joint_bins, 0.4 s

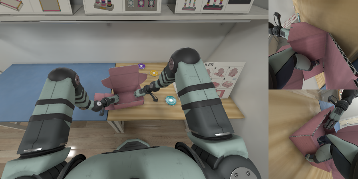R joints 115 -3 -4 100 -35 4 -92, 500 -97 34, 34 -10 -94, 0 99 -11, 33, tips 12 21 105, 17 67 105, 3 67 105, -11 63 102. L joints 104 1 -8 107 -58 37 -125, 505 108 27, 72 3 -69, -6 100 -1, 0, tips 14 -34 103, 17 -44 105, 3 -42 105, -11 -41 103. Torso joints 772. Base. Head -6 55. Camera 125 -8 674, 57 -6 -82, -10 -99 0

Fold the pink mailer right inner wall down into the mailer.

126 130 126 142 121 162 103 0 131 151 117 127 110 123 128 116 126 128 123 127 132 126 128 129 133 123 136 0 128 128 128 128 128 128 128 128 128 128 128 128 128 128 128 128 128 128
